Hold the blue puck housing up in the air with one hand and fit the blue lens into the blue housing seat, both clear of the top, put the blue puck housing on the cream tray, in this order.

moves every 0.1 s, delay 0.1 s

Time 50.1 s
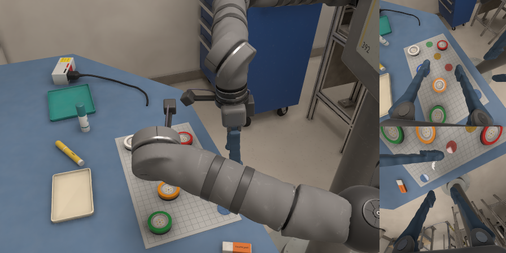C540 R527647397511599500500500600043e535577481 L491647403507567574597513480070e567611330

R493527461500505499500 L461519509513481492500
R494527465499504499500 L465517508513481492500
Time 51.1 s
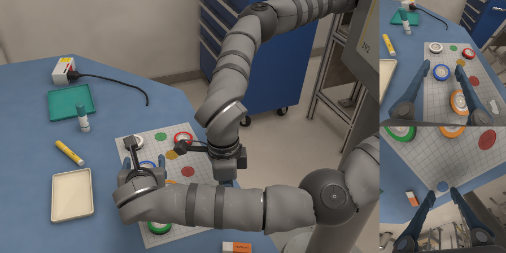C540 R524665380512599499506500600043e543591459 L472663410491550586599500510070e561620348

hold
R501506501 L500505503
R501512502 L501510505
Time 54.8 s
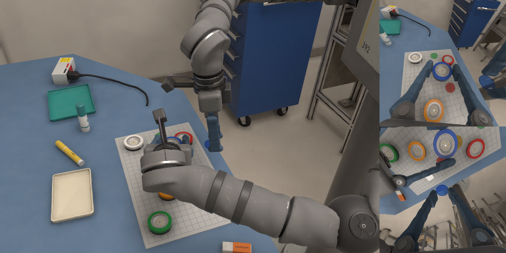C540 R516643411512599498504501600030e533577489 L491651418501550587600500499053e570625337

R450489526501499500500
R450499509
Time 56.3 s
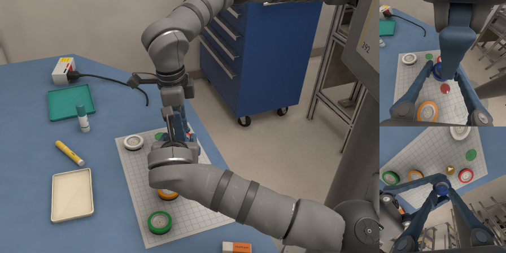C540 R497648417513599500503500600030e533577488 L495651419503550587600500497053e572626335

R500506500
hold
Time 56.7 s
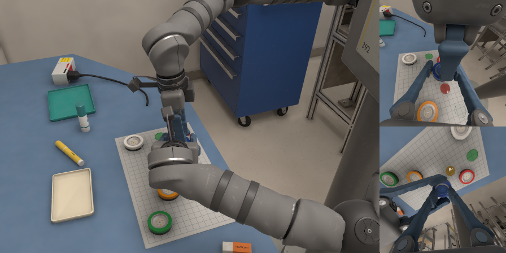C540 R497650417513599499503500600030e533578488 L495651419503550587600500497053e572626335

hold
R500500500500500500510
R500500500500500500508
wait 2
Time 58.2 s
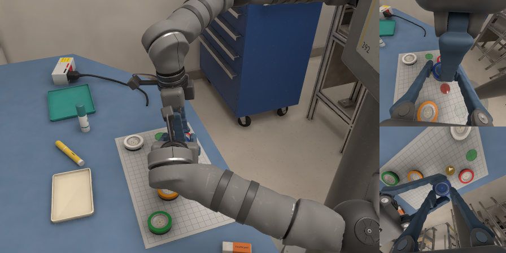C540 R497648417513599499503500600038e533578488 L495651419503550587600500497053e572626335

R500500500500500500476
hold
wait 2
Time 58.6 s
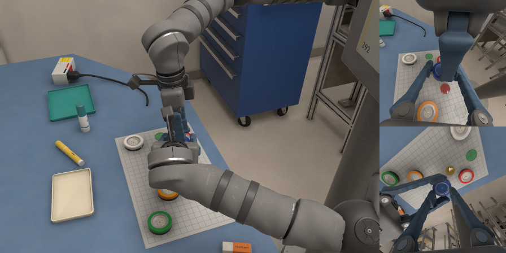C540 R497648417513599499503500600038e533578488 L495651419503550587600500497053e572626335

hold
hold
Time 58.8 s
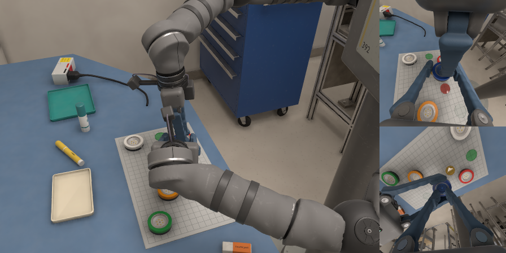C540 R497648417513599499503500600014e533578488 L495651419503550587600500497053e572626335

R500502500
R500506500
R500509501
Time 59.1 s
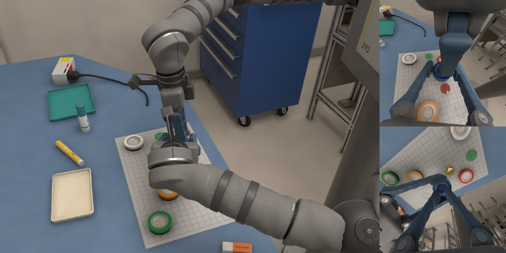C540 R497648417513599499503500600014e533578488 L495651419503550587600500497053e572626335

R500510501
R500508500
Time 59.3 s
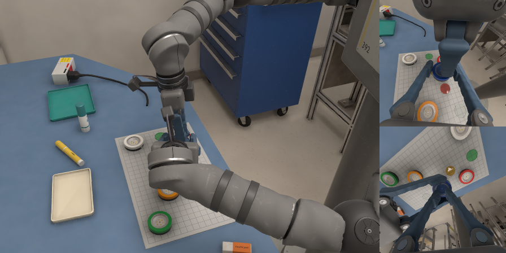C540 R497650417513599499503500600014e533579488 L495651419503550587600500497053e572626335

R500506500
hold
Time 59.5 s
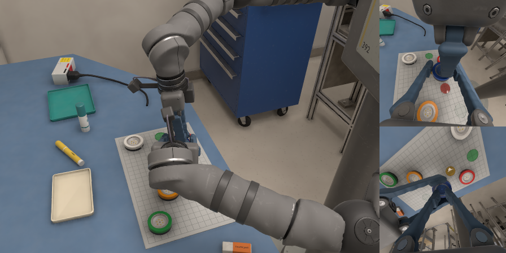C540 R497651417513599499503500600014e533579488 L495652419503550586600500497053e572626335

hold
R500499500
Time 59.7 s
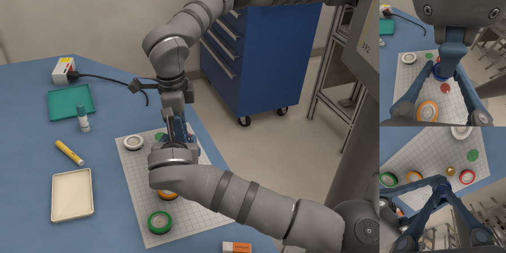C540 R497651417512599499503500600014e533580488 L495652419503550586600500497053e572626335

R500493501
R500478501
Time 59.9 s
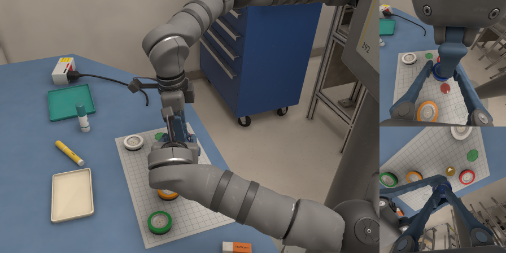C540 R497650417512599499503500600014e533579488 L495651419503550586600500497053e572626335

R500463504
R498454515
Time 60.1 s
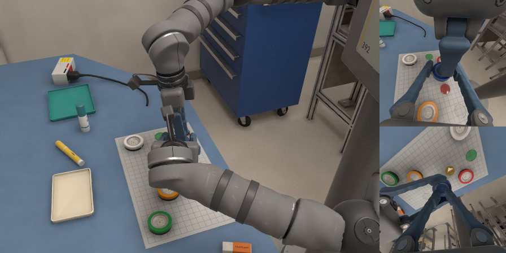C540 R497647417512599499503500600014e533578489 L495650419503550587600501497053e571626335

R497455529500501501540 L499501499
R495464545500502502540 L491501497500496500500
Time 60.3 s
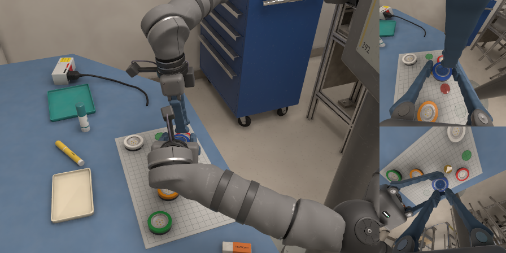C540 R497639420512599499503500600014e533573490 L495651419503550587600500497053e572626335

R494472554500502503540 L481501494500491500500
R494478557500502503540 L469500489500485500500
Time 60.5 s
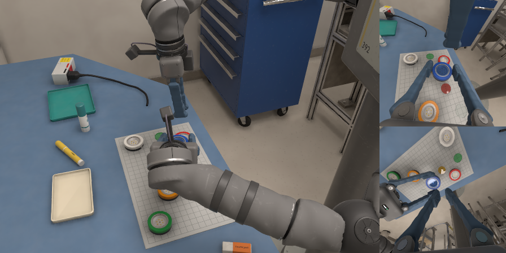C540 R496633428510599499504500600014e533569497 L493651419501550587600501499053e571626335

R494481555501502502540e505489550 L460500486500480500500
R496484547501501501540 L454500483500477500500
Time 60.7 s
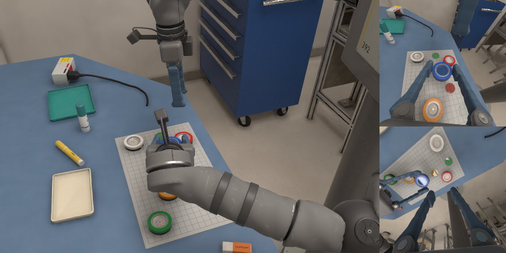C540 R495629437508600499505501600053e533566507 L488651417493550586600500508053e572626335

R497488537501501501540 L452500482500475500500
R498493522501501500540 L451500482500475500500
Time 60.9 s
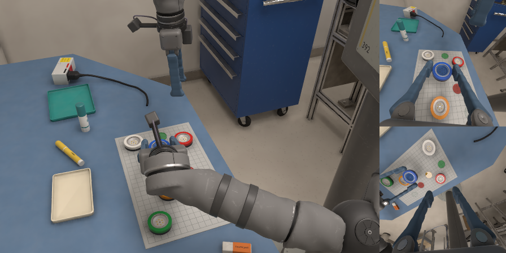C540 R494627445507600499506501600055e534564515 L480651414482550585598500521053e572626336

R499497511500501500540 L451499483500475500500
R500499503500500500538 L451500483500475501500e498506510
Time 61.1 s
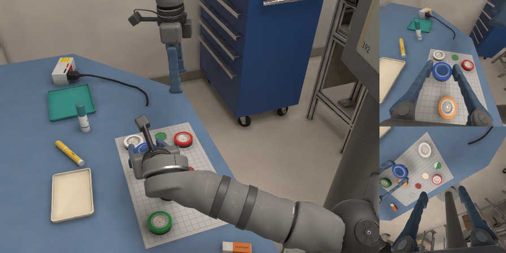C540 R494625449507600499507500600099e535563519 L472651411471550581594500534053e572627336

R500500501 L451500482500475501500e496506511
L452500482500475501500e495504513
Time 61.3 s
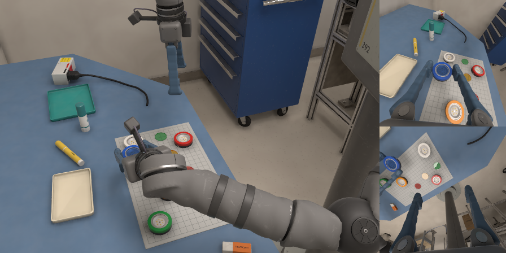C540 R494625449507600499507501600124e535563520 L464651408459550576588500547053e571627338

L451500482500475501500e492502514
L451500481500475500500e490499516
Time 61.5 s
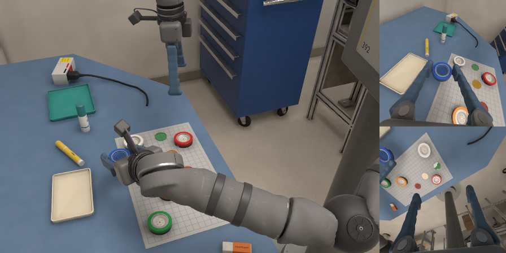C540 R494625449507600499507500600124e535563520 L456651405449550570581500559053e570628340

L452500482500475500500
L452499482499475501500
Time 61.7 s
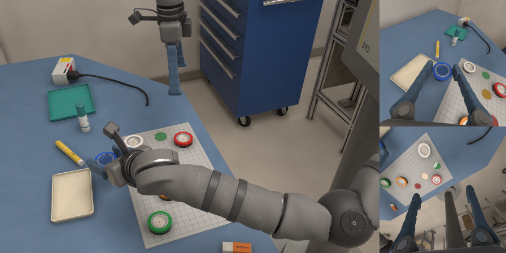C540 R494625449507600499507500600124e535563520 L449651402442550565574500567053e568628343

L454500483499475501500
L461502485499476501500
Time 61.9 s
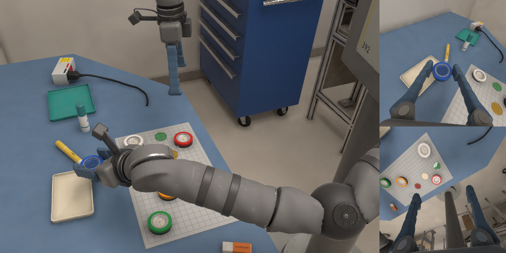C540 R494625449507600499507500600124e535563519 L439651398432550553561500579053e566627346

L468505487500478500500
L474513490500484501500
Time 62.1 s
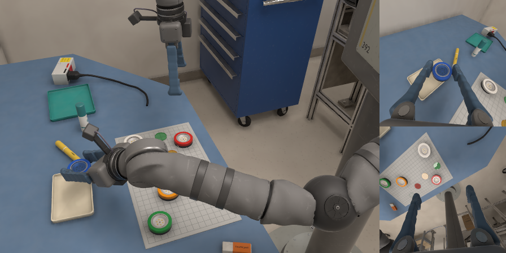C540 R494625449507600499507500600124e535563519 L433651396425550544550500586053e564626349

L478522492
L485527495
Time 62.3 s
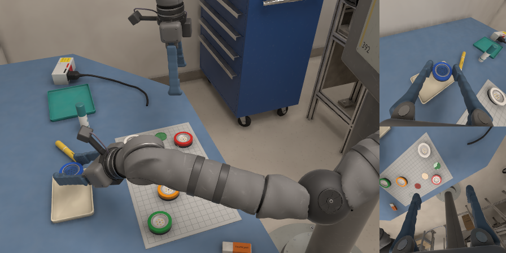C540 R494625449507600499507500600124e535563519 L429653394422550537542500591053e562626353

L492524498
L498516499
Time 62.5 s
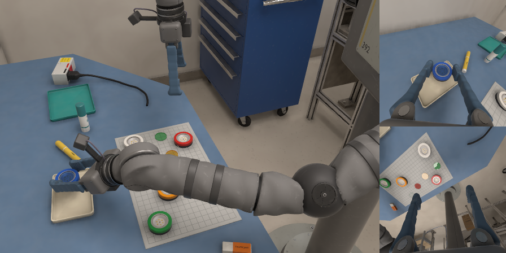C540 R494625449507600499507500600124e535563519 L426658393421550536541500591053e561626356

hold
hold
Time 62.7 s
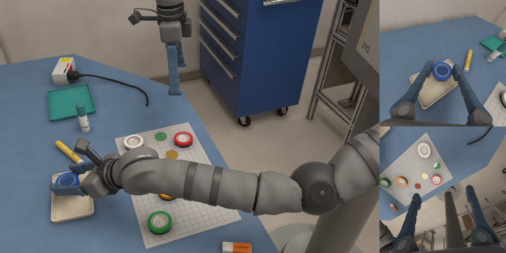C540 R494625449507600499507500600124e535563519 L426661393421549535541500591053e560626358

L500501500
hold
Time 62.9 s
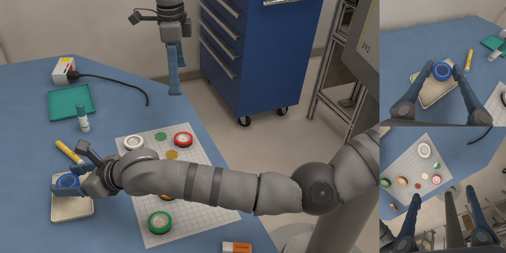C540 R494625449507600499507500600124e535563519 L426661393421549535541500591053e560626358

hold
L503505497
L505510495
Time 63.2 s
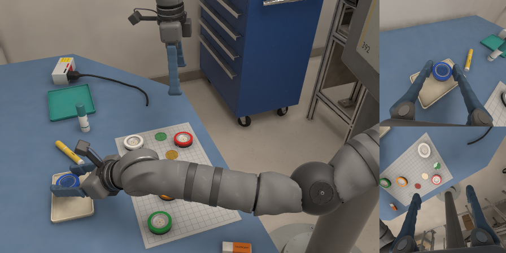C540 R494625449507600499507500600124e535563520 L426661393421550535541500591053e560626358

L506514494
L503514497
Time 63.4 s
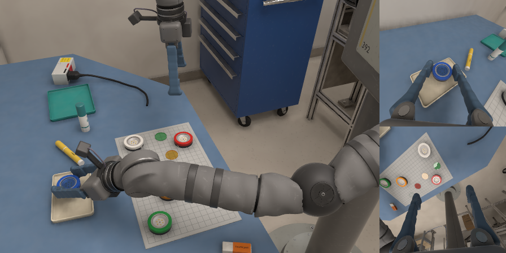C540 R494625449507600499507500600124e535563520 L427663393421550535541500591053e561627358

L501512499
L500509500
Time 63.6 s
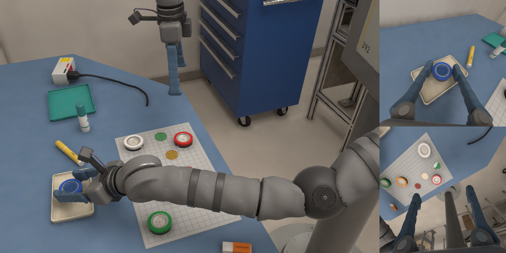C540 R494625449507600499507500600124e535563520 L427665392421550535541500591053e562628357

L500506500
L500504500
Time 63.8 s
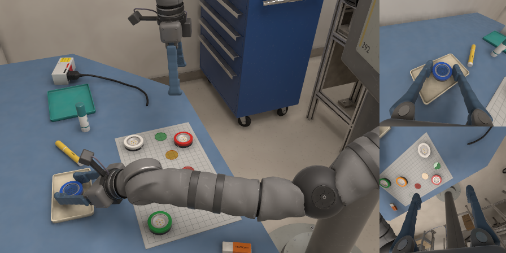C540 R494625449507600499507500600124e535563520 L427667392421549535541500591053e562629358

hold
hold
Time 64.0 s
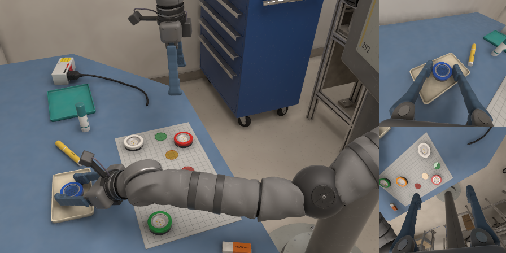C540 R494625449507600499507500600124e535563520 L427668392421550535541500591053e562629358

hold
L501501500500500500510
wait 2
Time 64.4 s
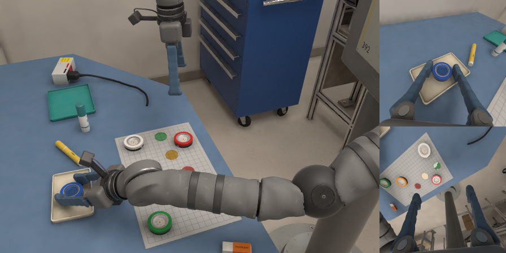C540 R494625449507600499507500600124e535563520 L427668392421550535541500591053e562629358

hold
hold
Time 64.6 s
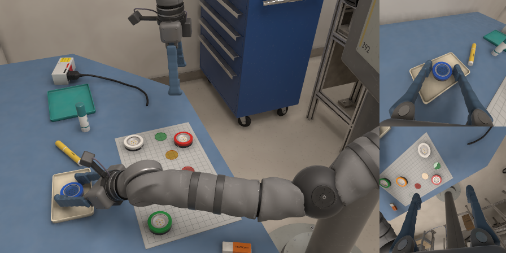C540 R494625449507600499507500600124e535563520 L428668392421550535541500591063e562629358

hold
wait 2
L501495499
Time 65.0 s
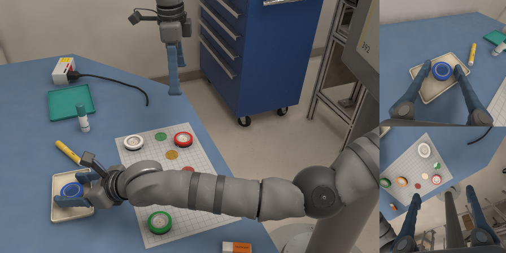C540 R494625449507600499507500600124e535563520 L428668392421550535541500591063e562629358

L503487498
L508476496
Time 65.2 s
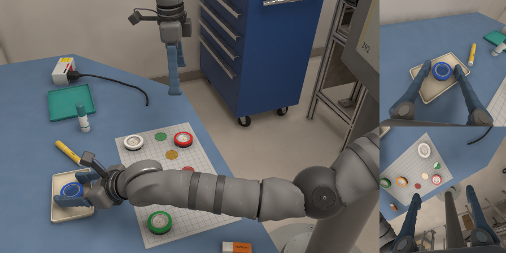C540 R494625449507600499507500600124e535563520 L428667392421550535541500591063e562629358

L515466493
L524459490500500500540e517503465
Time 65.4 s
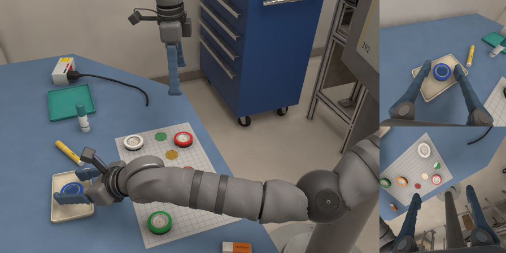C540 R494625449507600499507500600124e535563520 L429663391421549535541500591063e563629356

L533454485500500500540e522503459
L535457485500500499540
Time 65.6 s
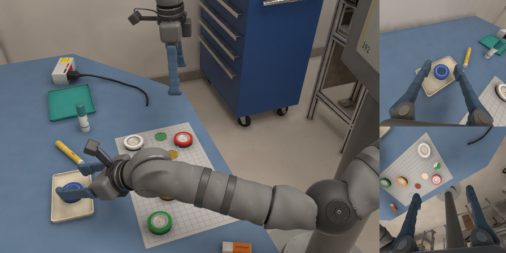C540 R494625449507600499507501600124e535563520 L433656389420550535540500592063e566630350

L531465486500501499540
L522477491500501500537
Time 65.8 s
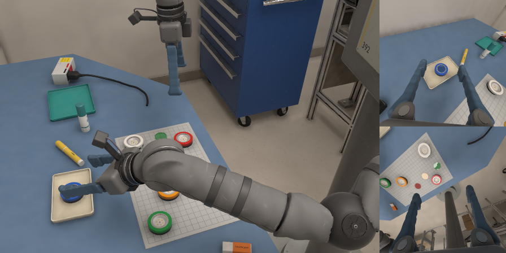C540 R494625449507600499507501600124e535563520 L439648386420550534540501592100e570630343

L512488496
hold
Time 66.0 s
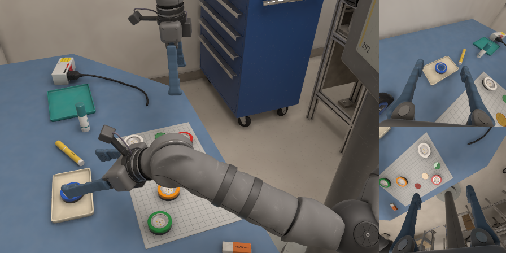C540 R494625449507600499507501600124e535563520 L443645385421550535540501592111e572630338

hold
hold
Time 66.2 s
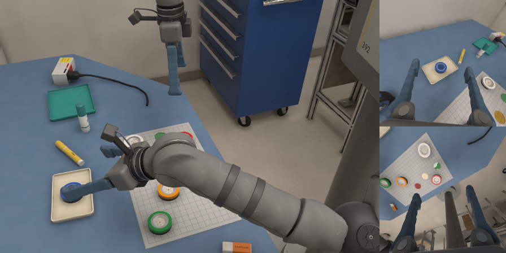C540 R494625449507600499507500600124e535563520 L444644385421550535541501591124e573630337

hold
hold
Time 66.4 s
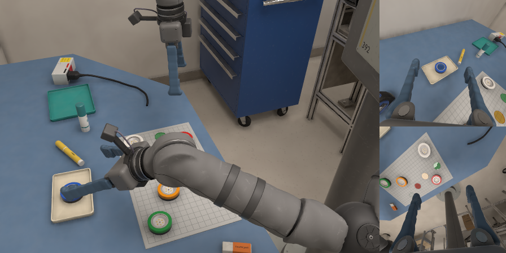C540 R494625449507600499507500600124e535563520 L444644385421550535541501591124e573630337

hold
hold
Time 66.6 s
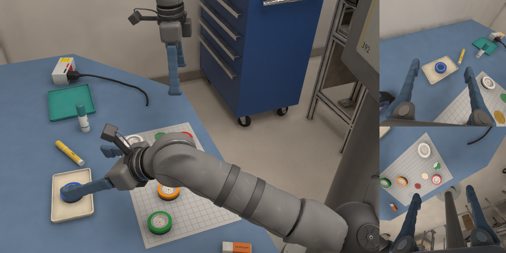C540 R494625449507600499507500600124e535563520 L444644385421550535541501591124e573630337

hold
hold
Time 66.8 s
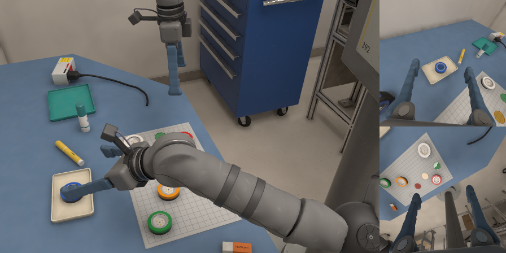C540 R494625449507600499507500600124e535563520 L444644385421550535541501591124e573630337

done
